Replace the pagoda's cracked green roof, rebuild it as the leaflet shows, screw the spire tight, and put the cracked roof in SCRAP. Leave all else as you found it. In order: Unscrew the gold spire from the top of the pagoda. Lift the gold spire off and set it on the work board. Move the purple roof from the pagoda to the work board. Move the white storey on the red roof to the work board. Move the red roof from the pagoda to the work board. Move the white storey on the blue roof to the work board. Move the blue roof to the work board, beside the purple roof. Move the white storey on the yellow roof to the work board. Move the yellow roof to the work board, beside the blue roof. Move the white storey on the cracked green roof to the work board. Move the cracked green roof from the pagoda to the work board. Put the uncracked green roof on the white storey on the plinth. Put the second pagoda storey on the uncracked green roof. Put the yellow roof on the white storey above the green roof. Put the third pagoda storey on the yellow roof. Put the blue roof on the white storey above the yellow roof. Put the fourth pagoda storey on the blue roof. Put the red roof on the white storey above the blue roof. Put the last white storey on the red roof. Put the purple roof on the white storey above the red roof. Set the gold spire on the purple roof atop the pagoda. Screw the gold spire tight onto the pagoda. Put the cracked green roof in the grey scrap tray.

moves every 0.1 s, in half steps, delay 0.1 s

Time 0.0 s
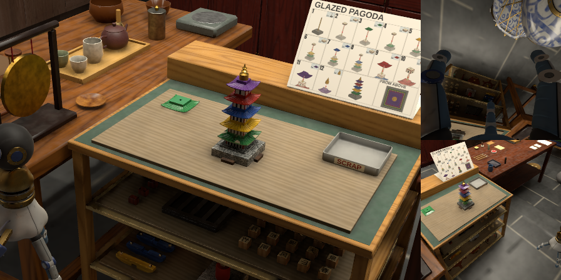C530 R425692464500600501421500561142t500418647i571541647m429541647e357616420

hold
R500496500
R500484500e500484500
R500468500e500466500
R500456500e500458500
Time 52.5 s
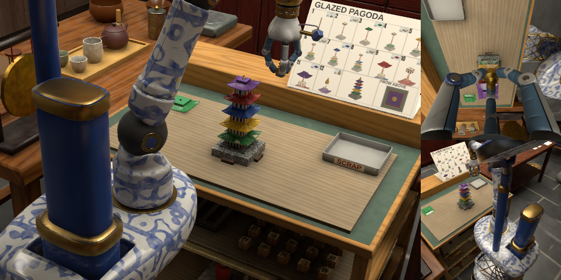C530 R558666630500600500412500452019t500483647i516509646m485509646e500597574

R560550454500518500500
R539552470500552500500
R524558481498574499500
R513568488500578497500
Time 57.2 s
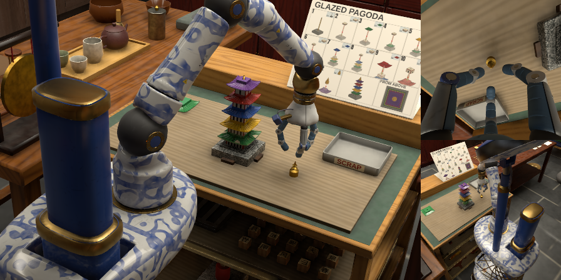C530 R569719622500600500492500600040t500480645i528516647m472516646e513609589

Rt500511497
Rt500510497
Rt500510496
Rt500510496
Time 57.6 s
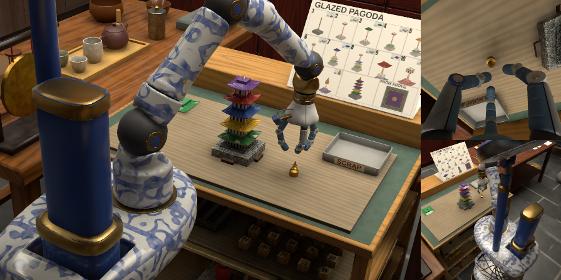C530 R569719622500600500492500600030t500496640i528516647m472516646e513609589

Rt500510495
Rt500510495
Rt500510495
R499496502498504499500t500509494
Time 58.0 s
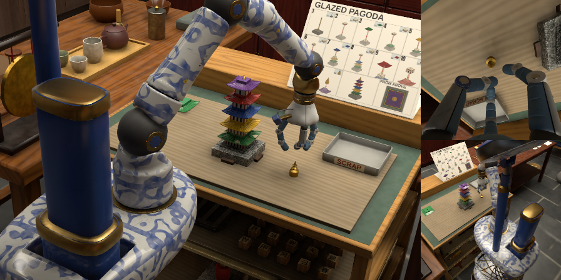C530 R569719622500600500492500600032t500508635i528516647m472516646e513609589

R491486508498516496500t500506495
R477474517498532493500t500503496
R461456527496554489500t500500498
R450440537495572485500t500500498
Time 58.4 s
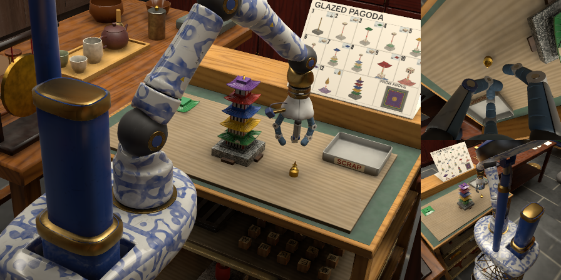C530 R565713626505600498517501599036t500514629i528516647m472516646e505605591

R445434540496580480500t500500498
R445434543498584477500t500501497
R445434543501584477500t500501497
R445434543504582477500t500501497
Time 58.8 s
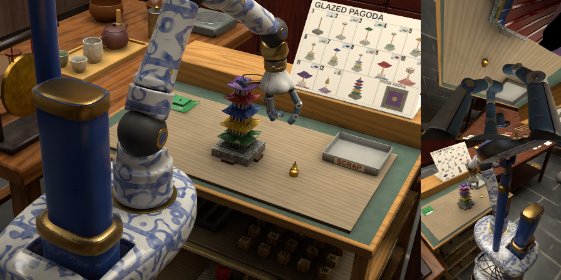C530 R553699634517598491571494570037t500515626i528516647m472516646e488599592

R445434543507582477500t500501496
R445434543509582474500t500501497
R445434543511580472500
R444436541512578471500
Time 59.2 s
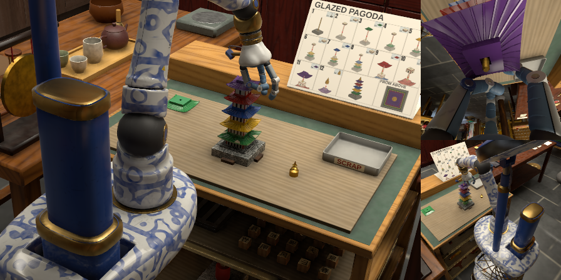C530 R540684643528595485595474516037t500516622i528516647m472516646e476597592

R447436541516578469500
R449438541516574469500t500500501
R460452532514558475500
R472468524510540482500
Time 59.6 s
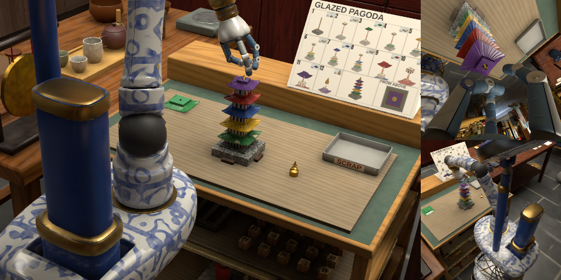C530 R529671651538590479582457463037t500516623i528516647m472516646e468598594

R487484510505520491500t500500498
R496496502t500500497
hold
hold
R502514501
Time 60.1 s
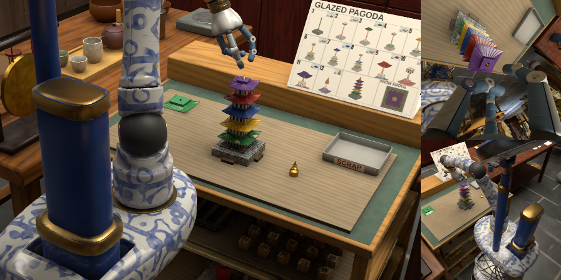C530 R528668652540589477577454455037t500516620i528516647m472516646e466598595

R502528501
R500542500
R500550497
R501544498t500500501
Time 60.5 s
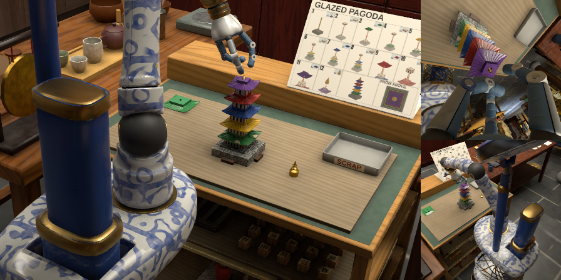C530 R528676652539589477577454455037t500516620i528516647m472516646e466599598

R500530500
R498516499t500500501
Rt500500502
hold
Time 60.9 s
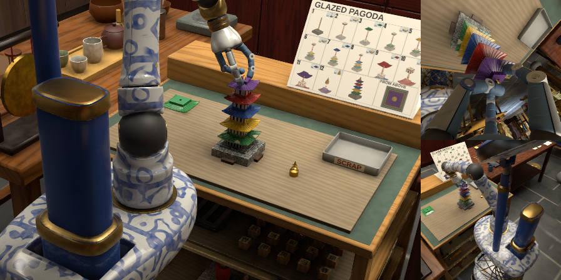C530 R528681652540589477577454455038t500516621i528516647m472516646e466600599

Rt500500502
Ri492495500m509495501
Rt500500498i493496502m507496502
Ri493496502m507496502
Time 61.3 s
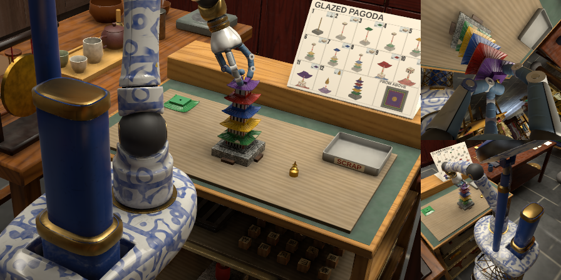C530 R528681652540589477577454455034t500516623i526515647m475514647e466600599

Rt500500497i493496501m507496501
Ri493497501m508496500
Ri491496500m509495499
hold
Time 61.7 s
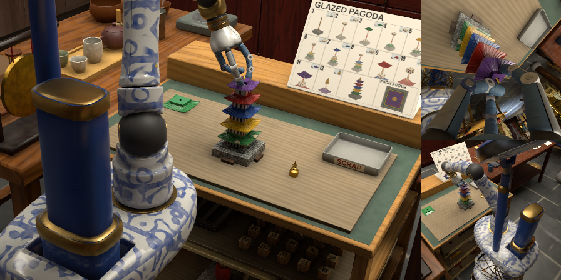C530 R528681652540589477577454455031t500516620i524514650m477513650e466600598

Rm507495499
Ri493496499
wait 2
R506502500
R507494498
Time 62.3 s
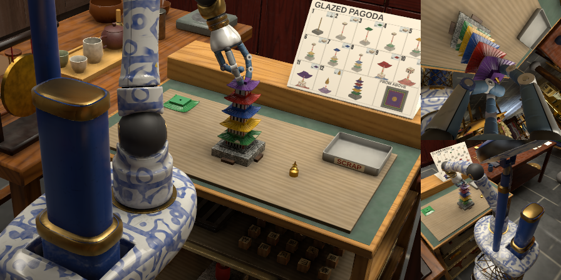C530 R528680652540589477577454455029t500516620i523513652m479512651e466600598

R505472497
R504450498t500500503m507499499
R501446498t500500504i494499500m507499499
R500458500i493498499m507499499
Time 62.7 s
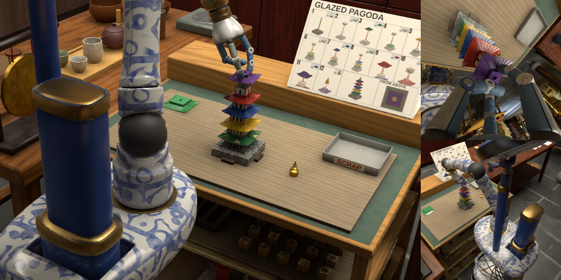C530 R529673652539589478577455455026t500516621i522510652m479509651e467599596

R500476500t500499503i492497499m507498499
Rm507498499
Rt500500499m508498499
hold
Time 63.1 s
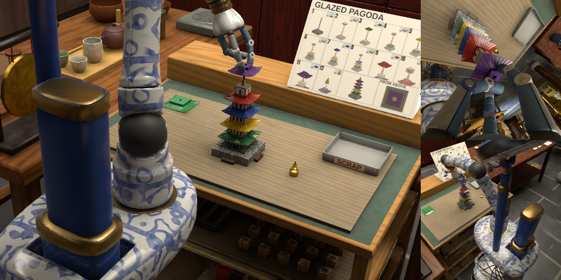C530 R529669652539589477577455455024t500515625i522509653m479508652e467598595

R496498502500502500500
R484498510
R466496518499502502500
R442492532500502503500
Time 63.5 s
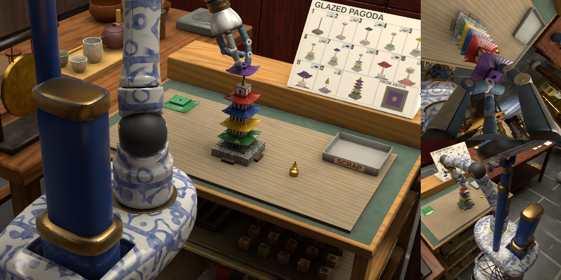C530 R526668653539589477577455455025t500516623i522509653m480507652e466598595

R423492542499502504500
R414502545499504504500
R417518545500504506500
R426542537500504506500
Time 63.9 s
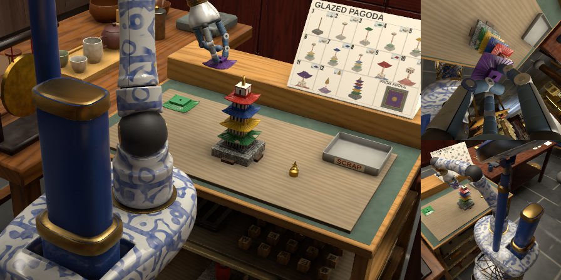C530 R509668662536590476577457453025t500516623i522509653m480507652e462601599

R441566529
R463586519
R481596510
R495598503
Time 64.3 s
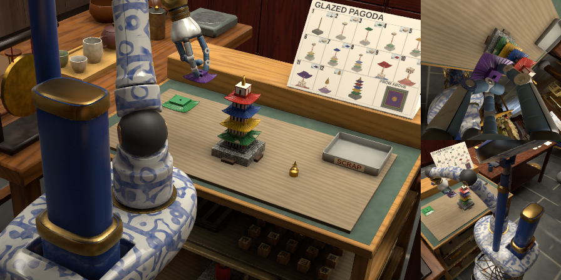C530 R498684667534591475577458452025t500516623i522509653m480507652e457606606

R499598502
R498600499
R501600498502500501500
R501598498
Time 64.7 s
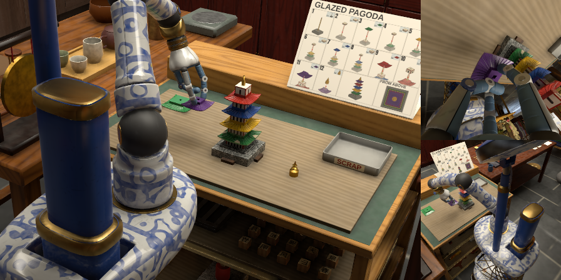C530 R497709667534591474577458452025t500516623i522509653m480507652e455614615

R500598500
R500592500
R501580498
R498558499
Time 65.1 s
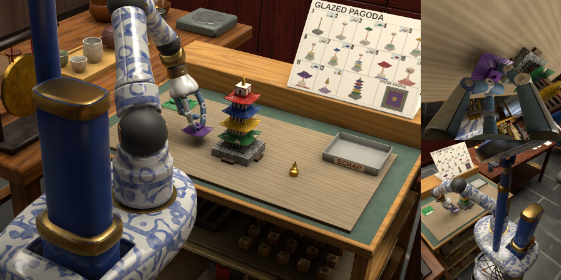C530 R497730667533591474577458452025t500516623i522509653m480507652e454623623

R498534499
R500514500
hold
hold
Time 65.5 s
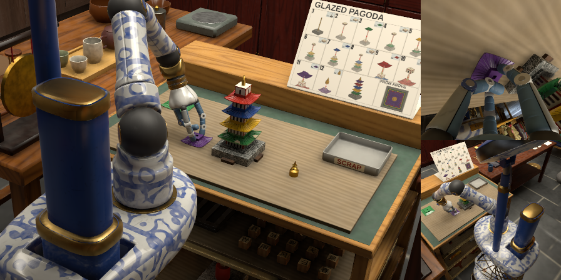C530 R497735667533591475577458452025t500516623i522510653m480507653e454626625

Rt500501497i507504500m492505500
Ri506505499m494506499
Rt500500498i506506499m495507499
R501500498i506505499m495506499
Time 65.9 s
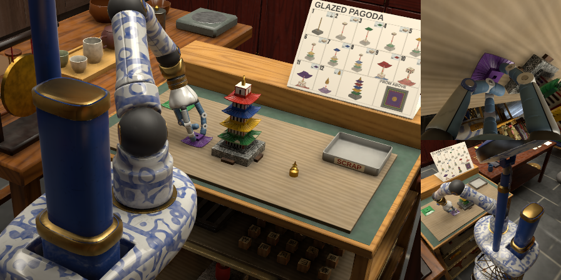C530 R497735668533591475577458452032t500517621i526513652m475511652e454626625

Ri506505498m494505498
R500500500t500500501i506504498m494504498
Ri503503498m495503498
Rt500500502i500501498m499501498
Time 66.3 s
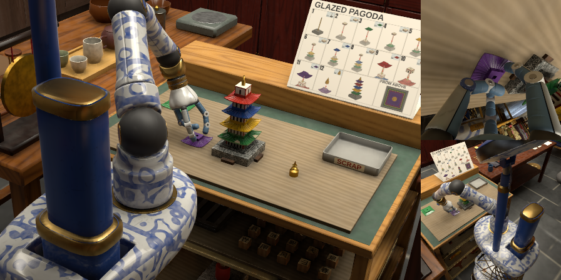C530 R497735667533591475577458452042t500516621i532518650m470516650e454626625

Ri498499497m501500497
Rt500500502
Rt500500501i498499498
Rt500500498
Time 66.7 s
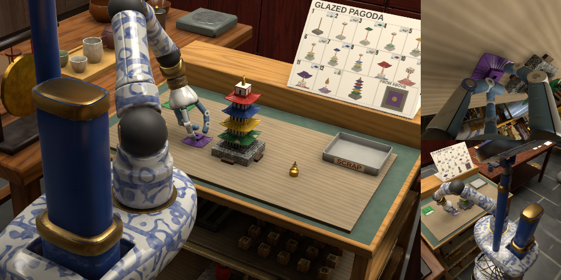C530 R497735667533591475577458452040t500516623i530517647m470517647e454626625

R500496500
R500478500
R501456498t500500499
R505428497t500500499
R508406496498498499500
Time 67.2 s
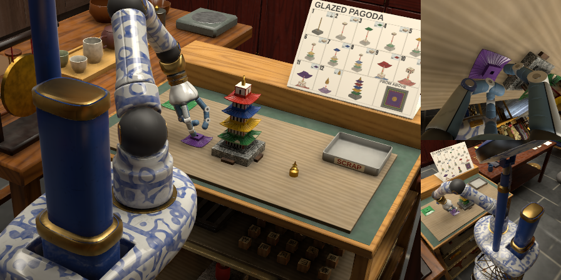C530 R497728667533591475577459452040t500516621i529517647m470517647e454620621

R515396495500498497500
R521396494500498497500
R522396493498498496500t500500501
R525396492500496494500
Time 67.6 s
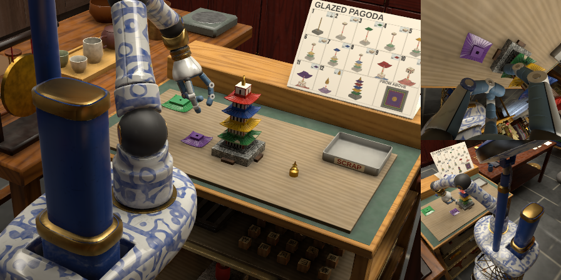C530 R501705666535591477577458453040t500516620i529517647m470517647e456610611

R528398489500496494500t500500502
R534404484498498496500
R553430472t500500502
R575464458
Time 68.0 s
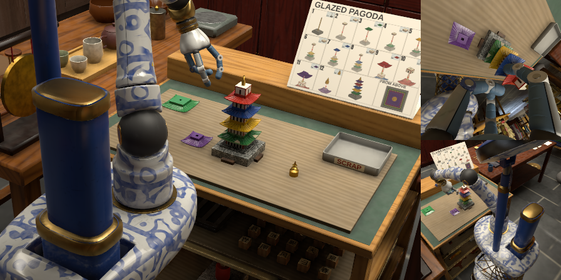C530 R508684663538590478577456455040t500516622i529517647m470517647e460603603

R580496452498500499500
R570520457t500500498
R549532471
R526534485t500500498
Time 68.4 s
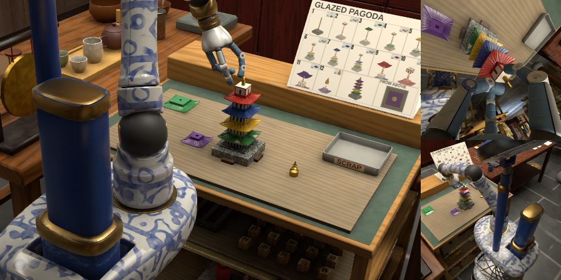C530 R524684654539589477577455455040t500517622i529517647m470517647e465601601

R508522494t500500499
R501506498t500500499
hold
hold
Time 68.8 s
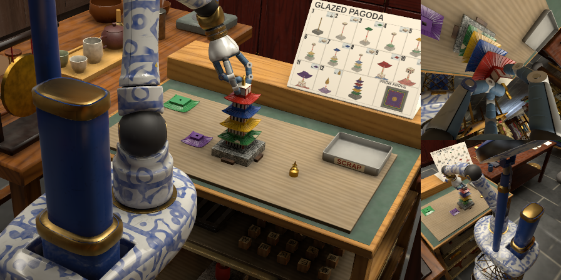C530 R526688653539589477577455455040t500517620i529517647m470517647e465602601

Rt500500501i491495500m508496500
Ri493496502m507496502
Ri493496501m507496501
Rt500500501i492495500m508495500
Rt500500501i491494499m509495499
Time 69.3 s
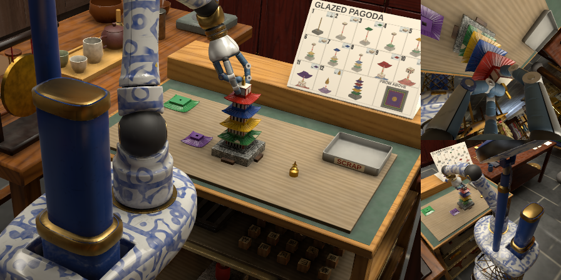C530 R526688653539589477577455455032t500517621i524514648m475514648e465602601

Rt500499502i490495499m509496500
Ri489495498m511497499
Rt500499502m512497498
Ri489496497
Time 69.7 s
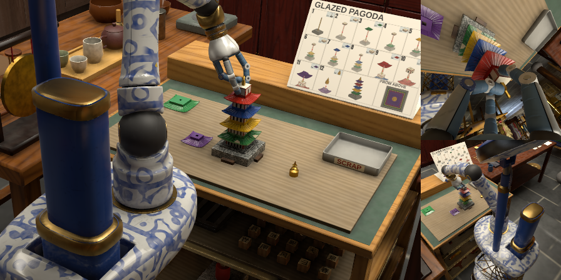C530 R526688653539589477577455455028t500516623i522511650m477512650e465602601

Rt500501498
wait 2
R501490498
R504472498
R504446498
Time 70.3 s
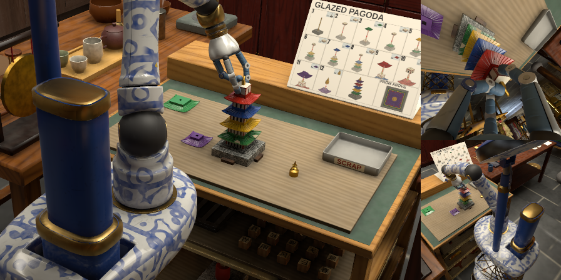C530 R527686653539589477577455455028t500517621i523510650m477511650e465601601

R501428498
R500432500
R500448500
R503472500
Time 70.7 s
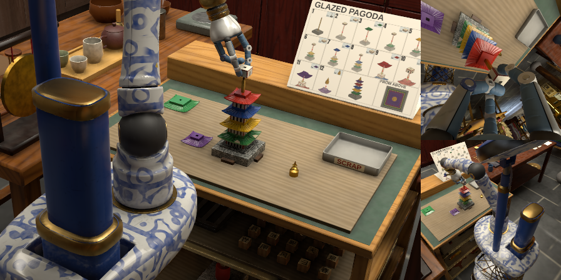C530 R527672653539589478577455455028t500517621i522509650m477510650e466599596

hold
R500500500
hold
R496500499
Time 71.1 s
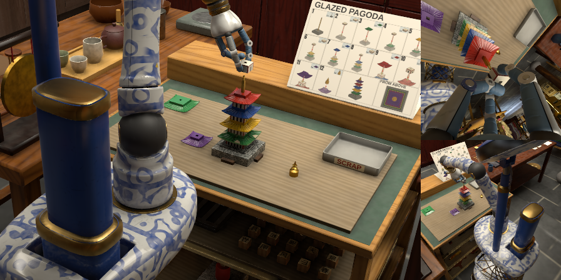C530 R527670653539589477577455455028t500517622i522509650m477510650e466598596

R481498494
R459496489
R433494483501500498500
R413494479
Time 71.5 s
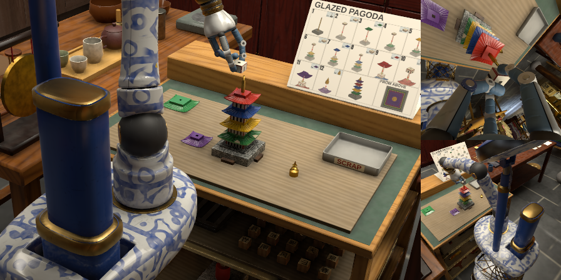C530 R521670651539589477577455455028t500517621i522509650m477510650e465597593

R402502477501502498500
R403516475
R413538479500502500500
R426562482500502500500
